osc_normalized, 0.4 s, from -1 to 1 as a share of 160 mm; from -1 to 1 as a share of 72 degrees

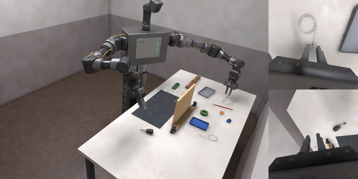R 653 -246 273, 55 23 -80, -78 -20 -59, 22. L 415 702 55, 0 0 -100, -96 -30 -1, 22. Base. Camera 1539 -681 1031, -78 32 -54, 35 94 6

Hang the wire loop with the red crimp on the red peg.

[0.000, 0.000, 0.000, 0.000, 0.000, 0.000, 0.58, 0.001, 0.020, -0.210, -0.001, 0.001, 0.027, 0.60, 0.000, 0.000, 0.000]
